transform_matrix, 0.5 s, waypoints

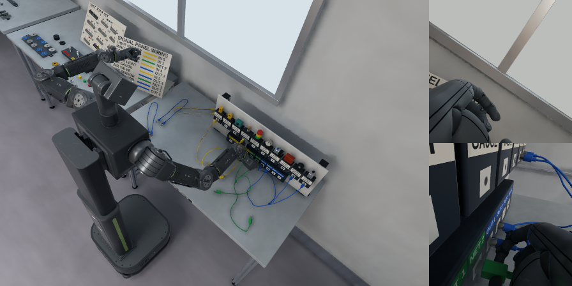R 648 -411 50, 55 -3 -83, -4 -100 1, 4, tips 16 27 90, 20 49 93, 6 38 53, -8 35 47, -18 35 42. L 505 399 389, 55 -79 -26, -82 -57 0, 14, tips 14 -21 90, 14 -58 91, 5 -37 62, -9 -33 56, -18 -33 50. Base. Camera -280 -700 1390, 51 33 -79, 67 -74 13
right matrix: 0.832 -0.042 0.553 0.648 -0.032 -0.999 -0.028 -0.411 0.553 0.005 -0.833 0.050; gripper: 0.004; thumb: 0.016 0.027 0.090; index: 0.020 0.049 0.093; middle: 0.006 0.038 0.053; ring: -0.008 0.035 0.047; little: -0.018 0.035 0.042
left matrix: 0.150 -0.819 0.554 0.505 -0.217 -0.573 -0.790 0.399 0.965 -0.002 -0.264 0.389; gripper: 0.014; thumb: 0.014 -0.021 0.090; index: 0.014 -0.058 0.091; middle: 0.005 -0.037 0.062; ring: -0.009 -0.033 0.056; little: -0.018 -0.033 0.050
base: 0.000 0.000 0.000

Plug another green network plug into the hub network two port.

right matrix: 0.833 -0.042 0.552 0.654 -0.032 -0.999 -0.028 -0.403 0.552 0.006 -0.834 0.052; gripper: 0.000; thumb: 0.018 0.046 0.079; index: 0.020 0.028 0.077; middle: 0.006 0.038 0.052; ring: -0.009 0.036 0.047; little: -0.018 0.035 0.043
left matrix: 0.150 -0.819 0.554 0.505 -0.216 -0.573 -0.790 0.399 0.965 -0.002 -0.263 0.389; thumb: 0.014 -0.021 0.091; middle: 0.005 -0.037 0.063
